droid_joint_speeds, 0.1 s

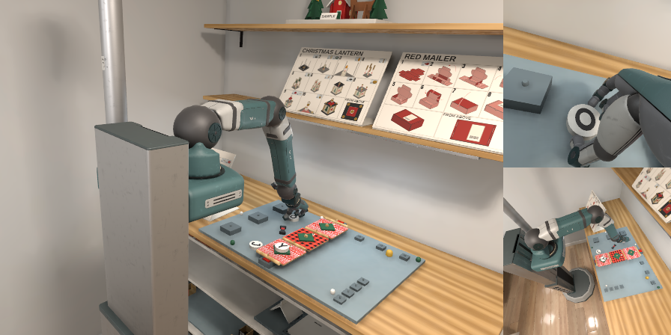R joints -12 83 75 -21 37, 698 168 898, 12 40 -91, 96 -29 0, 30, tips 14 16 114, 16 79 114, 6 44 63. Torso joints 905. Base. Camera -484 -718 1582, 68 66 -30, 71 -70 5

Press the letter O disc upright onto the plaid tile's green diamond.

[-0.02, -0.10, -0.12, 0.49, -0.94, 0.66, 0.000, 0.000, 0.000, 0.000, 0.000, 0.000, 0.000, 0.000, 0.000, 0.000, 0.000, 0.000, 0.00]
